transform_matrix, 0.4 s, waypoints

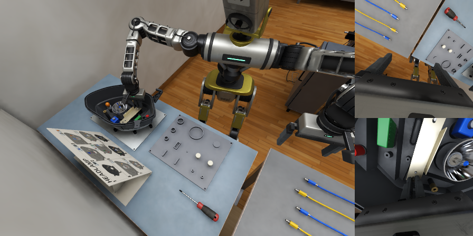R 270 -474 91, 0 0 -100, 20 -98 0, 8. L 459 240 366, 0 0 -100, 0 -100 0, 110. Base. Camera 763 -15 836, -52 -23 -82, -32 94 -7
right matrix: 0.979 0.203 -0.002 0.270 0.203 -0.979 0.000 -0.474 -0.002 0.000 -1.000 0.091; gripper: 0.008
left matrix: 1.000 0.000 0.001 0.459 0.000 -1.000 -0.001 0.240 0.001 0.001 -1.000 0.366; gripper: 0.110
base: 0.000 0.000 0.000

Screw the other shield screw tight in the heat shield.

right matrix: 0.720 -0.694 -0.013 0.271 -0.694 -0.720 -0.003 -0.469 -0.007 0.011 -1.000 0.090; gripper: 0.000
left matrix: 1.000 0.000 0.000 0.459 0.000 -1.000 0.000 0.239 0.000 0.000 -1.000 0.366
